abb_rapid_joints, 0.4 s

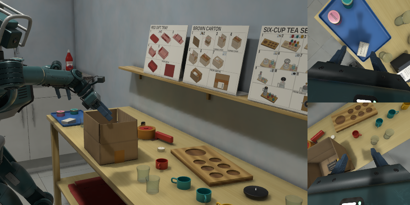R joints 129 61 -125 124 -115 60 70, 508 -255 252, 67 0 -74, -1 -100 0, 70. L joints 123 121 -107 123 -113 100 54, 250 564 169, 16 25 -95, 82 -57 -2, 72. Torso joints 363. Base. Camera 473 -1689 616, 15 97 -21, 99 -15 1
T_ROB_R: MoveAbsJ [129.0,60.7,-125.4,123.6,-114.6,60.1,70.5], vmax, fine, tool0;
T_ROB_R: g_MoveTo 70.4;
T_ROB_L: MoveAbsJ [123.1,121.2,-106.8,122.8,-113.1,99.9,53.7], vmax, fine, tool0;
T_ROB_L: g_MoveTo 71.8;
Set_torso [362.6];
Set_base [0.0,0.0,0.0];

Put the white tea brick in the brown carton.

T_ROB_R: MoveAbsJ [129.0,60.4,-125.3,123.6,-114.6,60.3,70.7], vmax, fine, tool0;
T_ROB_L: MoveAbsJ [123.0,121.2,-106.9,122.5,-113.1,99.7,53.5], vmax, fine, tool0;
Set_base [-1.6,-24.7,-0.8];
